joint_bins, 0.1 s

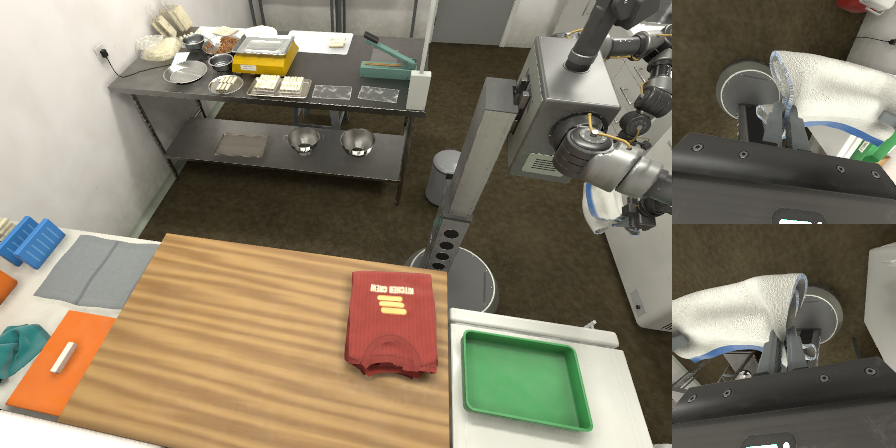R joints 91 30 -115 126 -51 -12 -4, 389 -118 177, -2 31 -95, 5 -95 -31, 9. L joints 92 26 -116 128 -50 -17 8, 378 97 178, 1 -31 -95, 5 -95 31, 6. Torso joints 935. Base. Camera -331 -1065 1143, -18 58 -79, 96 26 -3

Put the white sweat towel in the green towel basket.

128 128 128 128 128 128 128 13 128 128 128 127 128 128 128 12 128 129 128 121
